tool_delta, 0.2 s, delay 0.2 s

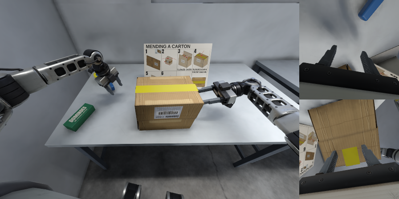R 246 352 365, -97 24 -4, 4 0 -100, 65. L -197 403 485, 22 96 15, 53 -25 81, 65. Base. Head 10 46. Camera 491, 0 72 70, 100 0 0

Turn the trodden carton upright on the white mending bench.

L451485488494459475500 B500500500
